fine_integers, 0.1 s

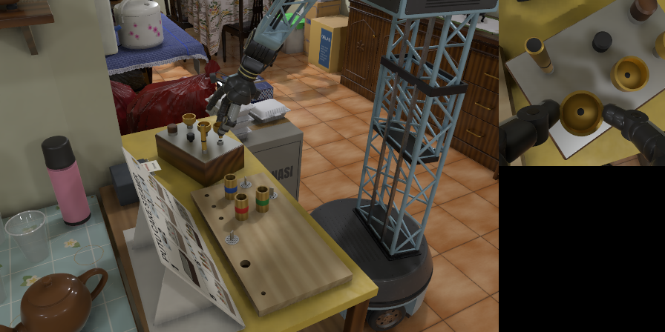R 628 55 967, 43 -11 -89, -9 -99 8, 40, tips 0 -33 176, 30 95 176, 0 30 178, -30 95 176. Camera 828 1239 1595, -20 -81 -55, -97 24 -1
62807,5493,96687,29617,-1053,6865,3990,0,-3315,17569,3034,9520,17576,0,3005,17786,-3034,9484,17629

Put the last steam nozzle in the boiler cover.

62891,5580,96472,29617,-1048,6869,2504,0,-2490,17319,3034,9481,17594,0,1725,17458,-3034,9504,17619
